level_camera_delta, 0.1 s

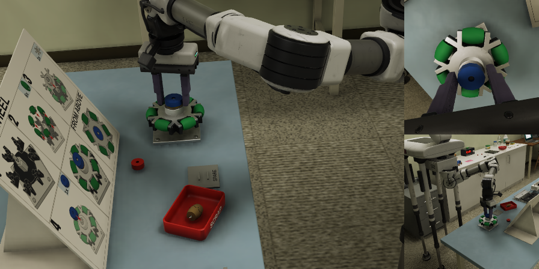R -106 728 1194, 0 100 0, -98 0 20, 44. Base. Camera 810, -4 57 82, 100 6 0

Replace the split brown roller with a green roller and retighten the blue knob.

R500500500500500500457 B500500500
